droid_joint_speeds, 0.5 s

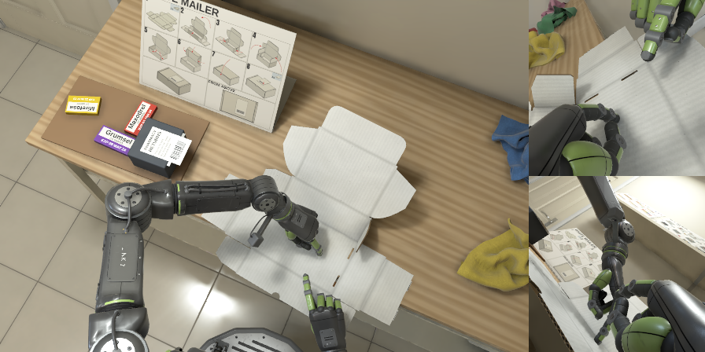R joints -36 9 -14 123 113 -16 -129, 332 -62 829, 78 29 -56, 39 47 79, 0, tips 33 78 95, 29 110 121, 5 40 64, -10 37 59, -22 38 54. L joints 72 32 -94 89 99 -48 -40, 447 31 812, -2 2 -100, -2 100 2, 0, tips 32 -78 95, 30 -110 121, 5 -40 64, -10 -37 59, -22 -37 55. Torso joints 409. Base. Camera 117 -10 2058, 34 14 -93, 37 -93 0

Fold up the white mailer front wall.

[0.77, 0.79, -0.89, 0.06, 0.57, 1.38, -0.18, 1.00, 0.000, 0.000, 0.000, 0.000, 0.000, 0.000, 0.000, 0.000, 0.000, 0.000, 0.000, 0.000, 0.000, 0.000, 0.000, 0.00, 0.00, 0.00, 0.00, 0.00, 0.00, 0.00, 1.00, 0.000, 0.000, 0.000, -0.005, 0.001, 0.000, 0.000, 0.000, 0.000, 0.000, 0.000, 0.000, 0.000, 0.000, 0.000, 0.001, 0.000, 0.000, 0.000]
